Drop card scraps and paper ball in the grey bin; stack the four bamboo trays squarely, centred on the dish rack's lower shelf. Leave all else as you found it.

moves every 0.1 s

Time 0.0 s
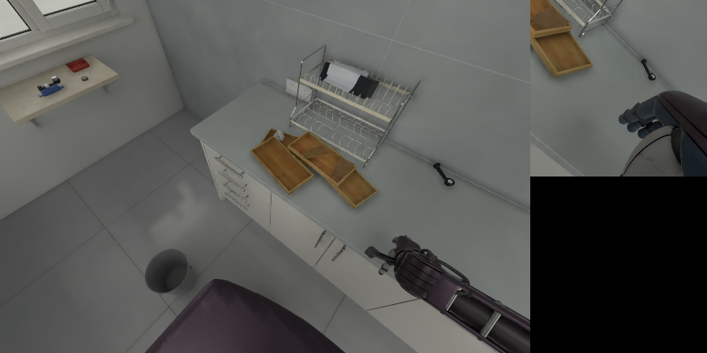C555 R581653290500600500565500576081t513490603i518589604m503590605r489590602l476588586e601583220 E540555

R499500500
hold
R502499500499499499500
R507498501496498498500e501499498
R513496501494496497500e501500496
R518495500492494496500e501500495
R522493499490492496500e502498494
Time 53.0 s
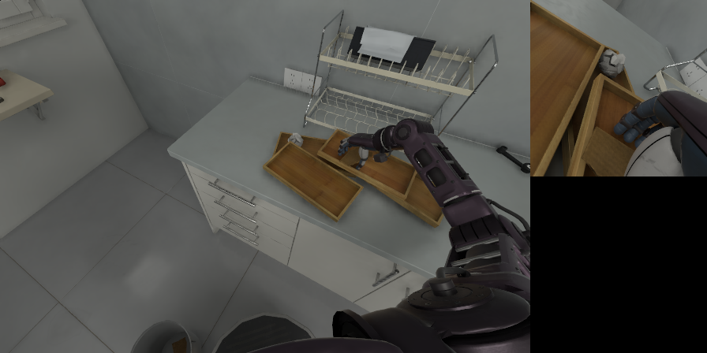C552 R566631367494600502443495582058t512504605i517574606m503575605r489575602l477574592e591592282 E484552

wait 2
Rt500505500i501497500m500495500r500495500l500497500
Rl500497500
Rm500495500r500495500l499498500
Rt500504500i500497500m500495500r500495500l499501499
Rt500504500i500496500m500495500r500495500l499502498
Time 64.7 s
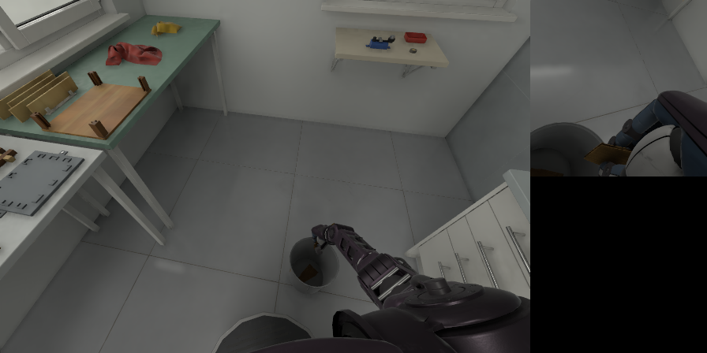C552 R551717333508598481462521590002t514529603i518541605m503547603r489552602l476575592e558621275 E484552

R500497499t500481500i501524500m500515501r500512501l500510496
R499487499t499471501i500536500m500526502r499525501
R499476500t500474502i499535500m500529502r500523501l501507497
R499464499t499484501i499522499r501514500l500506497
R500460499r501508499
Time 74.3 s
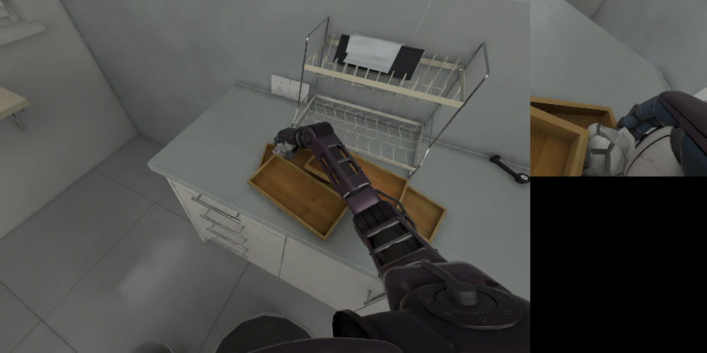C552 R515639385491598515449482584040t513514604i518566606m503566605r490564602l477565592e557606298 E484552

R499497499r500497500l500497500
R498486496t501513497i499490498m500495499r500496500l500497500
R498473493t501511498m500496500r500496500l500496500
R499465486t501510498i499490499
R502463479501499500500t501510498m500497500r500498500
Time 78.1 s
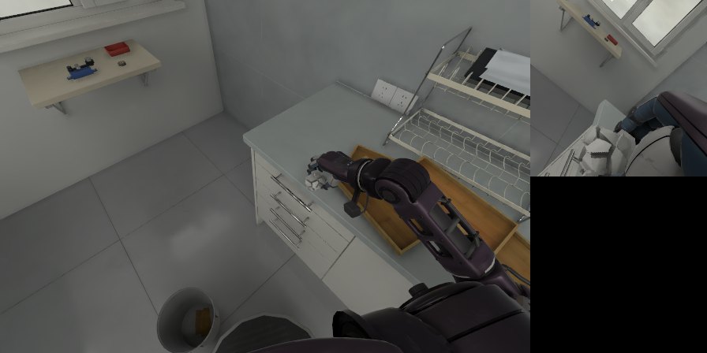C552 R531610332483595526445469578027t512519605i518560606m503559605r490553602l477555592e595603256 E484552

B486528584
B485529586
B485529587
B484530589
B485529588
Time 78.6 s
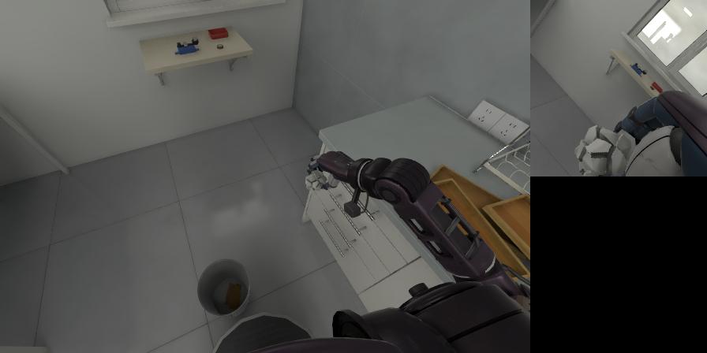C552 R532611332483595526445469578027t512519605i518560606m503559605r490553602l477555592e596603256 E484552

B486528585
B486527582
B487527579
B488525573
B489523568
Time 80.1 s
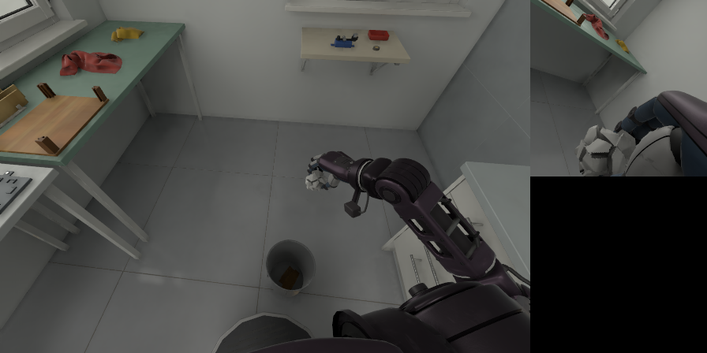C552 R532611332483595526445469578027t512519605i518560606m503559605r490553602l477555592e593603258 E484552

hold
R498513500498500499500
R498529500497500497500
R498546501495500496500
R498554501494500495500
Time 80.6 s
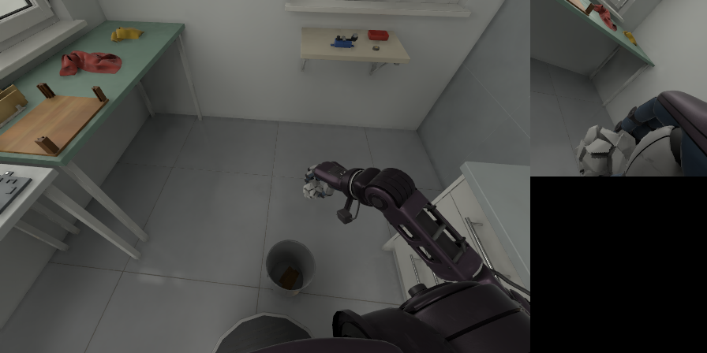C552 R531623332486597521444475579027t512519605i518560606m503559605r490553602l477555592e591605256 E484552

R497559501493500495500
R497560501493500495500
R497560501493500495500
R497561501493500495500
R498560501493500495500
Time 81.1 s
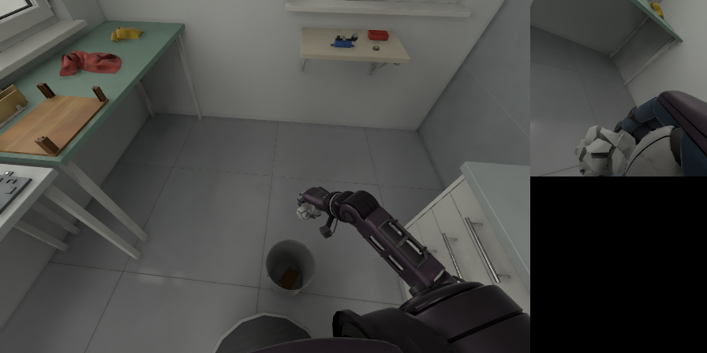C552 R531652333494599509443489581027t512519605i518560606m503559605r490553602l477555592e585612255 E484552

R498560502493500495500e479516504
R497561501493500494500
R497560501493500494500
R497559501494500495500
R498560502494500495500
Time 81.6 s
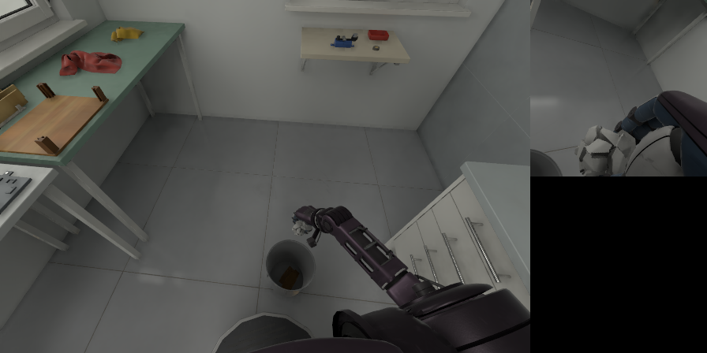C552 R530682333502600497442504581027t512519605i518560606m503559605r490553602l477555592e574619258 E484552

R498560502493500495500
R498560501493500495500
R498558501493500495500
R498556501494500495500
R498546501495500495500
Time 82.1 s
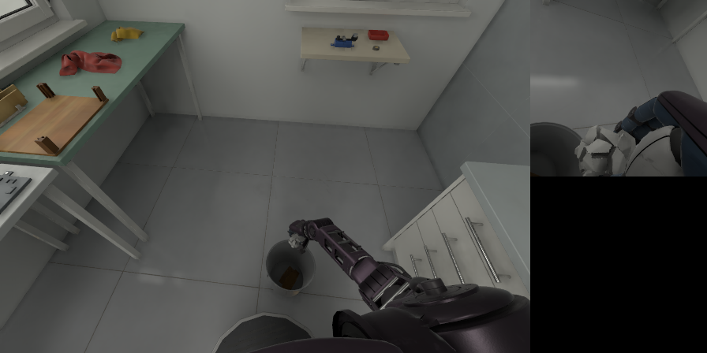C552 R529710333510598485442517580027t512519605i518560606m503559605r490553602l477555592e558623271 E484552

R499534500497500496500
R500517499
hold
hold
hold
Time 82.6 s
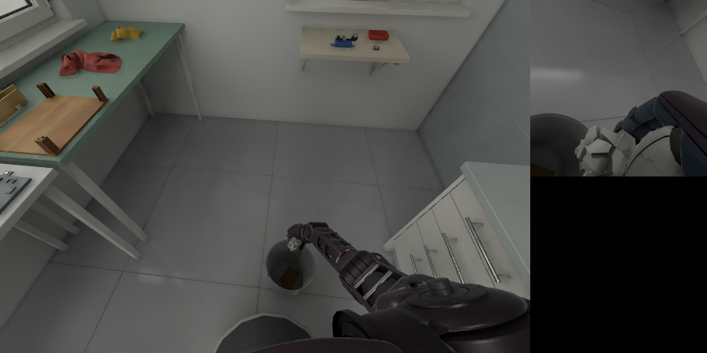C552 R529717333512598484443520579027t512519605i518560606m503559605r490553602l477555592e549622278 E484552

R500500500
hold
Rt501500500i500499500m500501501r500502500l500502500
Rt501494500i500506500m500508501r499510501l500510501
R500498499t501487500i500513500m500514501r500516501l499517500
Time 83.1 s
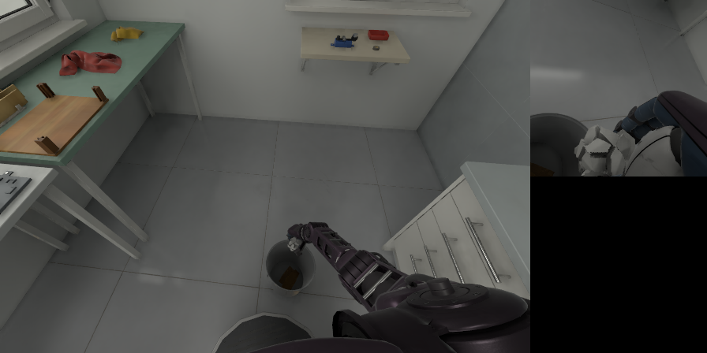C552 R529717333512598484443520579034t513516605i518563606m503563606r489559603l476561593e549622278 E484552

Rt500485500i500514500m500514500r500519500l500517499
R500498500m500510500l501511499
R499498500r500508499
Rl501503499
hold
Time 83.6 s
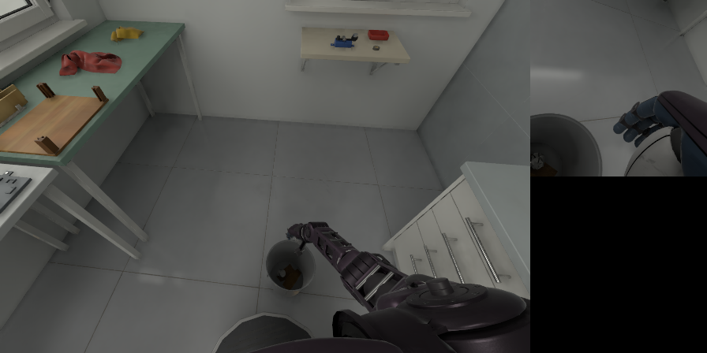C552 R529716333512598484443520580060t512503605i518575606m503576606r490576602l477575592e550622277 E484552

R500493500499500500500
R499482500
R500470500
R500462499
R500461499
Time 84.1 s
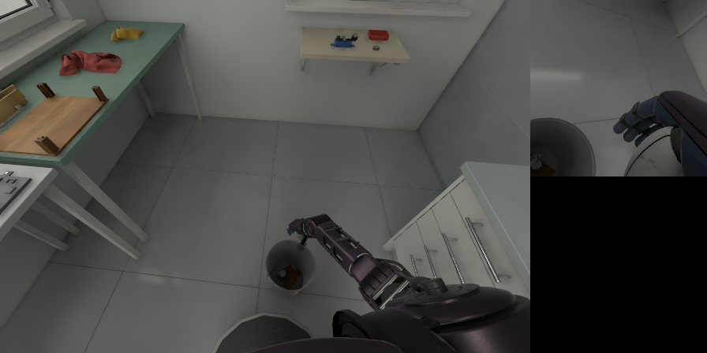C552 R529704333512598483443521579060t512503605i518575606m503576606r490576602l477576591e558622272 E484552

R499467499
R499478499500500500500
R499489499
hold
hold
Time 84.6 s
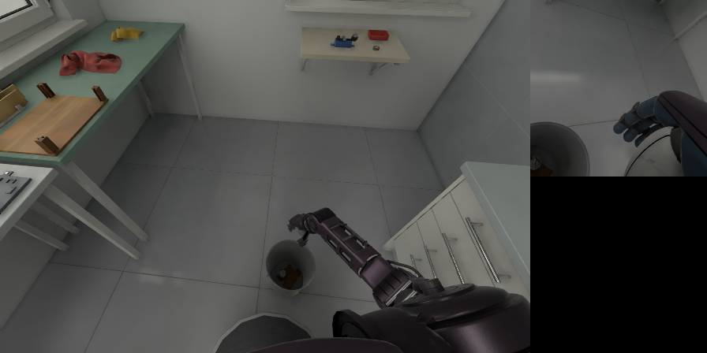C552 R529697333512598483443521579060t512503605i518575606m503576606r490576602l477576591e564621268 E484552

hold
hold
hold
hold
R499499500
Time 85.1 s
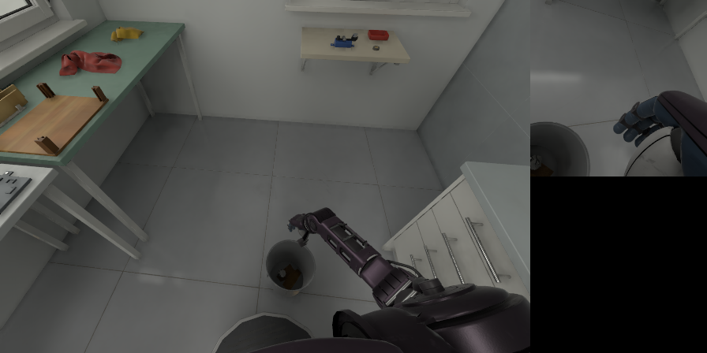C552 R529697333512598483443521579060t512503605i518575606m503576606r490576602l477576591e564621268 E484552

R498494502501502500500
R498486504502505501500e500501494
R498475507504508502500e501502489
R501465510506511502500e503502486
R505454513508516502500e505503484
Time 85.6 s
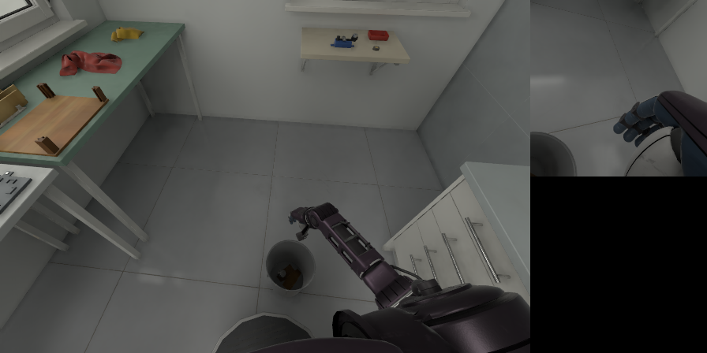C552 R529686337508599488453515587060t512503605i518575606m503576606r490576602l477576591e565622265 E484552

R513445514510520502500e507502481
R521436513513524501500
R529431510515526501500
R535428505516528501500
R538429500517528501500e507500479
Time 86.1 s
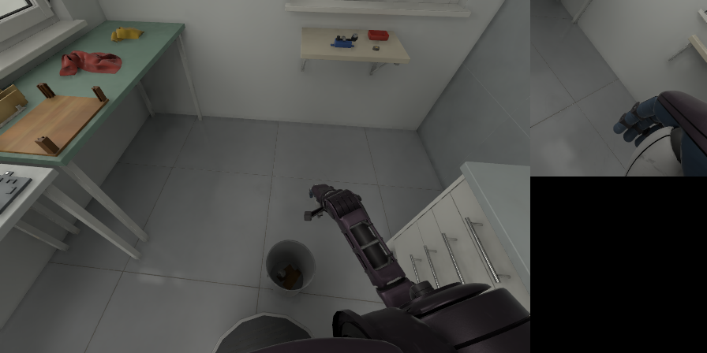C552 R542654342504600509492492599060t512503605i518575606m503576606r490576602l477576591e568623255 E484552

R538434496516527501500e507499481
R533443493515524502500e506498484
R526456491512519501500e504498488
R517470493509513501500e503499491
R509485496e501500496
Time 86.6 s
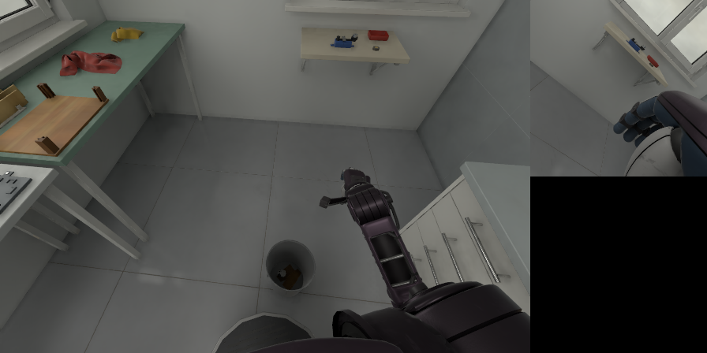C552 R555632340508596528524471593060t512503605i518575606m503576606r490576602l477576591e570622248 E484552

R502495499e500500499
hold
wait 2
R499499500
R499494500e501494500
R499485500e501485500
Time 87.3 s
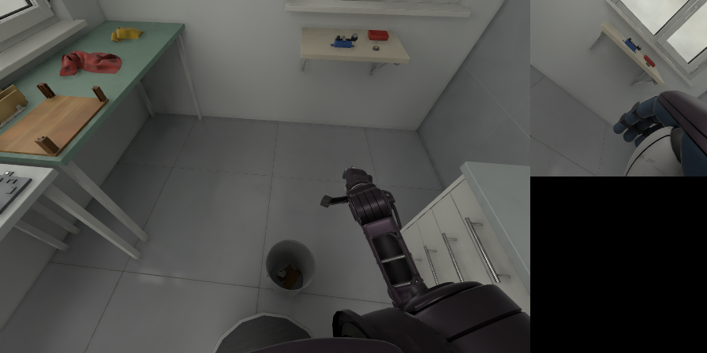C552 R556631339508596528525471593060t512503605i518575606m503576606r490576602l477576591e570622247 E484552

R499477500e501478500
R499472500e501476502
R499472500e501476502
R500474500e501476501
R499481500e499477497
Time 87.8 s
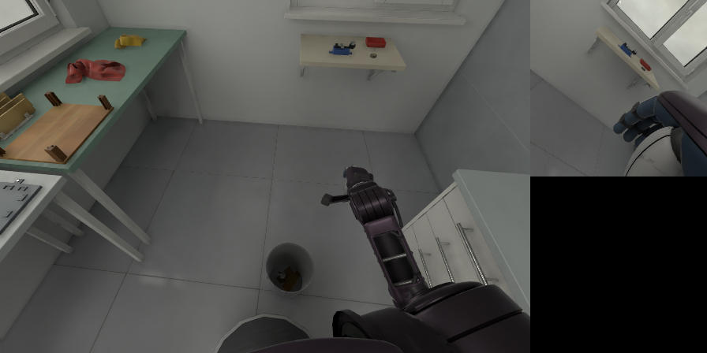C552 R556630339508596528525471593060t512503605i518575606m503576606r490576602l477576591e571622248 E484552

Re499485497
hold
hold
hold
hold
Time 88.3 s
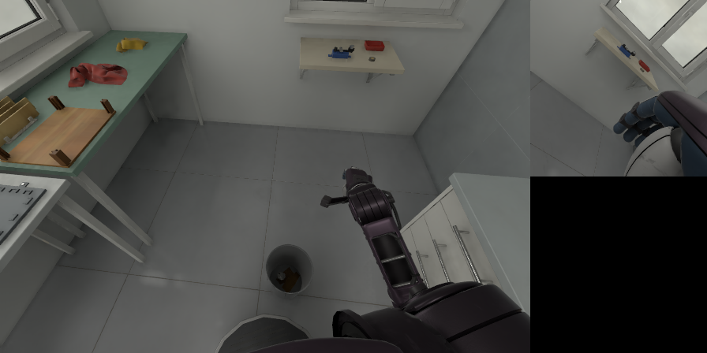C552 R556631339508596528525471593060t512503605i518575606m503576606r490576602l477576591e570622247 E484552

hold
B500499498
B501497493
B502495484
B504491474
R500500500 B505488465
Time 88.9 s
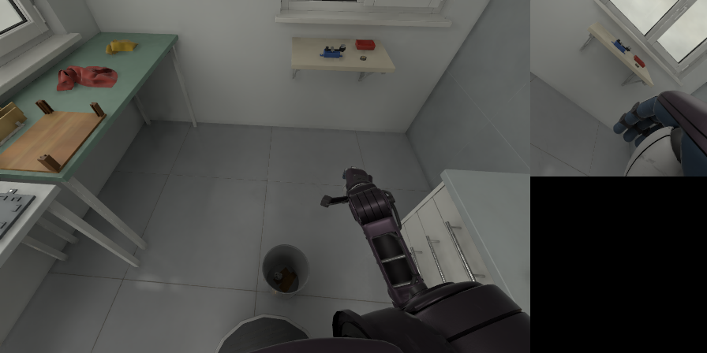C552 R556631339508596528525471593060t512503605i518575606m503576606r490576602l477576591e571622248 E484552

B506485458
B507482450
B508479442
B508477435
B508475429
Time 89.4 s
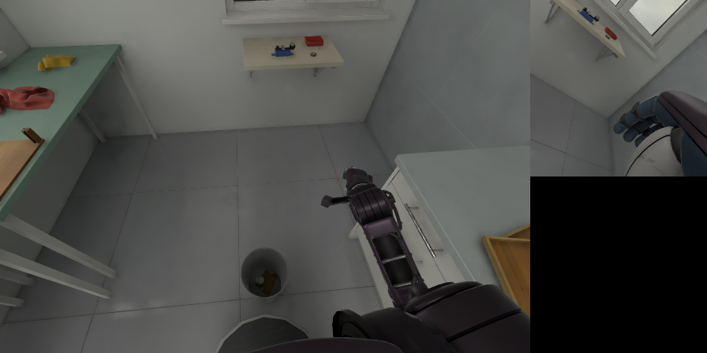C552 R556631339508596528525471593060t512503605i518575606m503576606r490576602l477576591e571622247 E484552

B509473424
B510472420
B510471416
B510470415
B511469413
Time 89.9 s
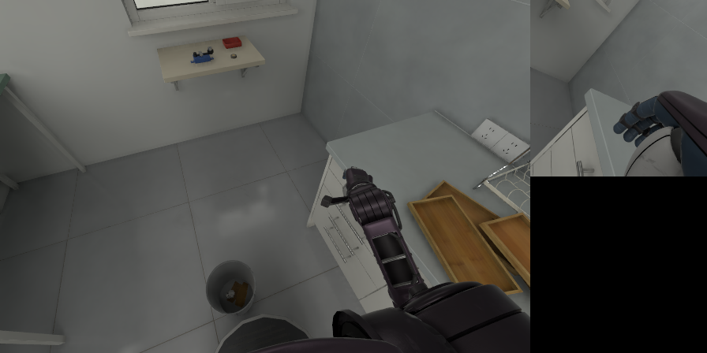C552 R556631339508596528525471593060t512503605i518575606m503576606r490576602l477576591e571622247 E484552

B511469413
B511469412
B510469414
B510470416
B510471419
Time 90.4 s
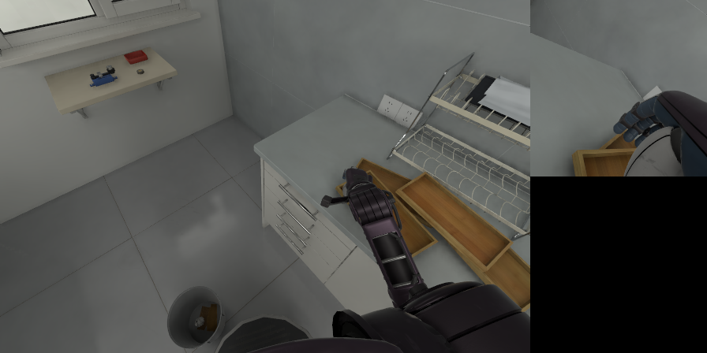C552 R556631339508596528525471593060t512503605i518575606m503576606r490576602l477576591e570622247 E484552

B509473424
B509475429
B508477434
B508479441
B507481448
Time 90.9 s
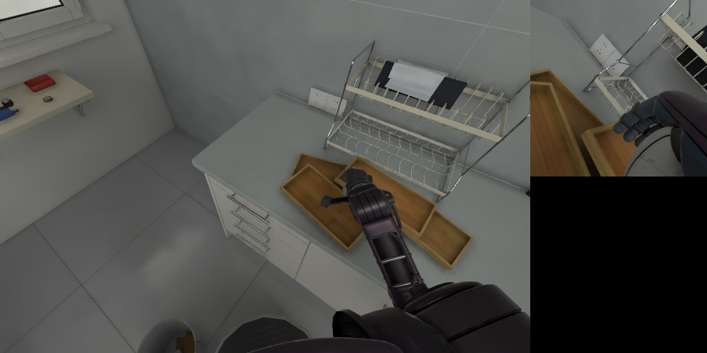C552 R556631339508596528525471593060t512503605i518575606m503576606r490576602l477576591e570622247 E484552

B506485456
B505488464
B504491472
B502493482
B501497491
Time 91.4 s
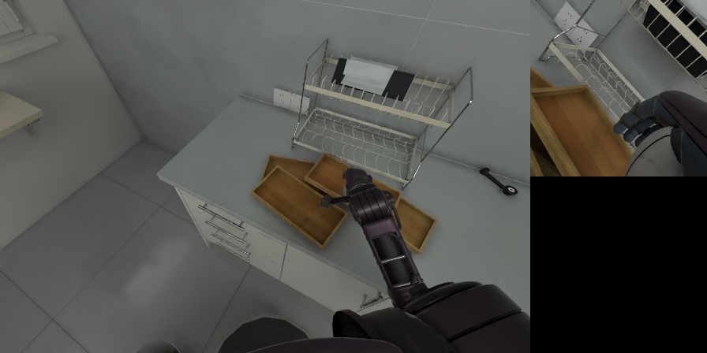C552 R556631339508596528525471593060t512503605i518575606m503576606r490576602l477576591e570622247 E484552

hold
hold
hold
hold
hold
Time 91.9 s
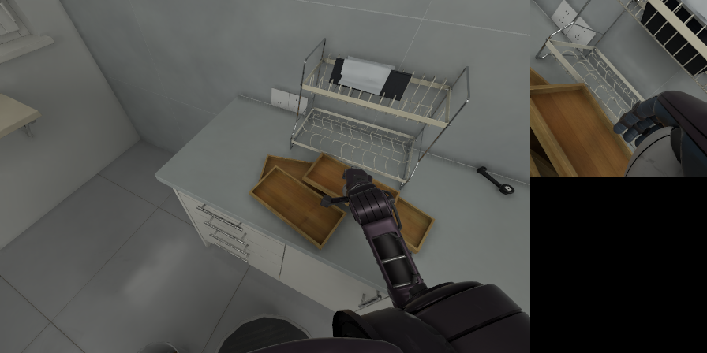C552 R556631339508596528525471593060t512503605i518575606m503576606r490576602l477576591e570622247 E484552

hold
hold
R500502500t500506500i500494500m500492500r500492500l499492500
R501505500t500510500i500490500m500488500r500488500l499488500
R501507500t500510500m500488500r500488500l500489500
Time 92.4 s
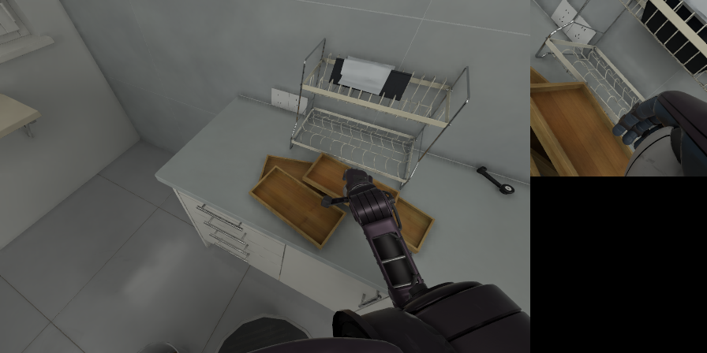C552 R556632339508596528525471593050t512507605i518570606m503569606r490570602l477568592e570622247 E484552

R501506501t500509499i500489499m500489499r500489500
R501506501500501499500t500510499i500494499m500494499r500495500l500495500
R501506501t500505500i500494500m500495500r500495500
R501506500t500503500i500497500m500498500
R502506500i500499500m500501500
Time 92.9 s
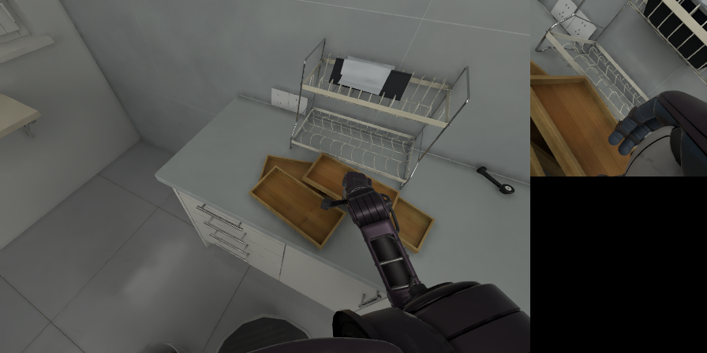C552 R557635340509596528525471592028t513518604i518559605m503558605r490559602l477560592e570622246 E484552

R502506501t501507499i500497499m500498499
R501507501t500502500i500499500m500499500
R500507501t500506499i500497500m500498500
R500507501t500498500i500502500m500501500
R501506501t500499500i500501500m500501500
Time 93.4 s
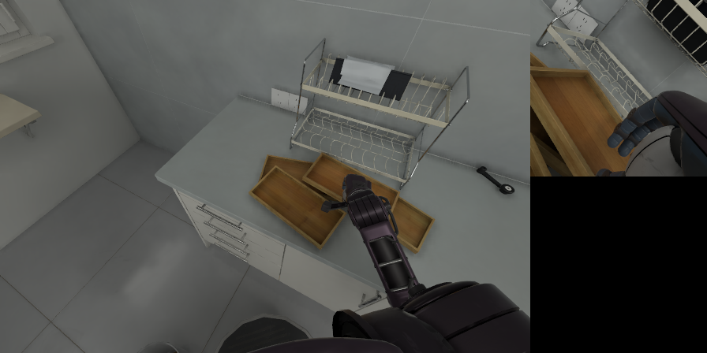C552 R558638340509596528525471592021t513523604i518557605m503557605r490558602l477560592e569622245 E484552

R501506501
R500506501
R499507501
R500507501
R500507501
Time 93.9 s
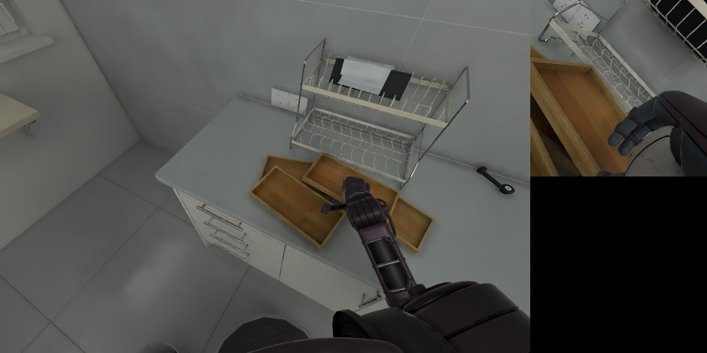C552 R559642341509596528525471592024t513521604i518558605m503558605r490558602l477560592e569623244 E484552

R500508502
R500510502
R500512503
R500514503
R500510502
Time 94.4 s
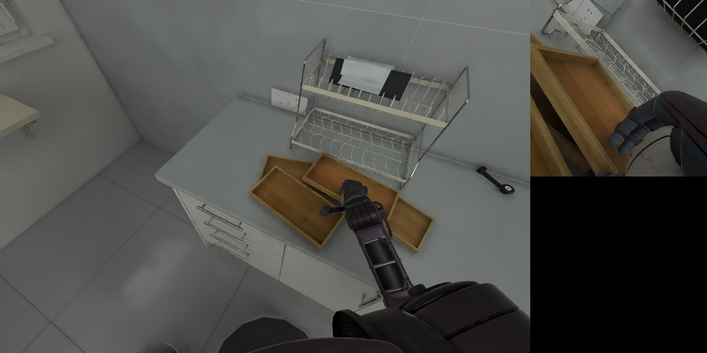C552 R559647342509596528525471592024t513521604i518558605m503558605r490558602l477560592e567623244 E484552

hold
R499500500
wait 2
Rt500503500i500496500m500496500r500494500l500495500
hold
Rt500503500i500496500m500495500r500494500l500495500
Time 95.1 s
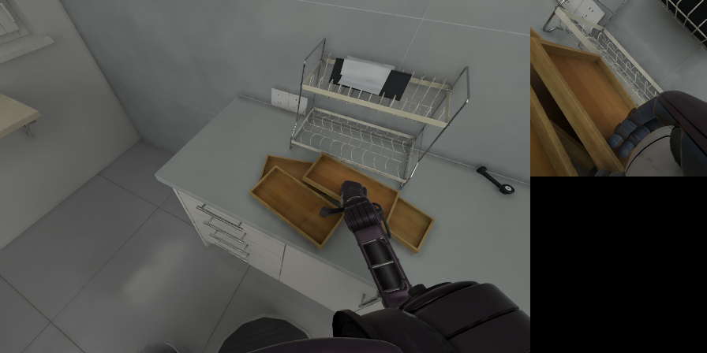C552 R559648342509596528525471592020t513523604i518555605m503555605r490554602l477557592e567623244 E484552

Rt500503500i500496500m500495500r500494500l500495500
Rt500498500i500496500m500495500r500494500l500495500
Ri500496500m500495500r500494500l500495500
Ri500496500m500495500r500494500l500495500
Ri500496500m500495500l500495500
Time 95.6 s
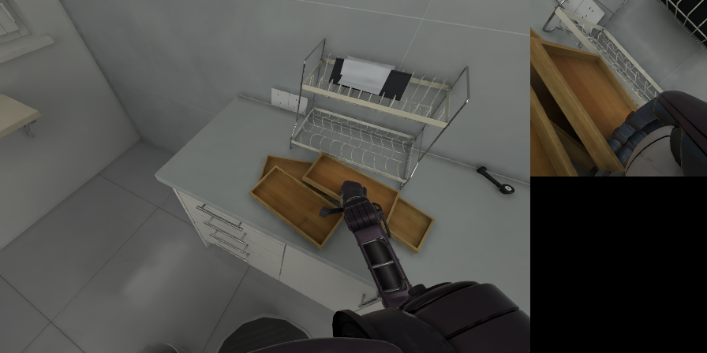C552 R559648342509596528525471592014t513522604i518550605m503548605r489545603l476549592e567623244 E484552

Ri500495500m500495500l501495500
Ri500495500m500495500r500498499l501496500
Ri500495500
Rt500505500i500498499m500498499l500499500
Rt501515497i499494497m501496498r500497500l500497500
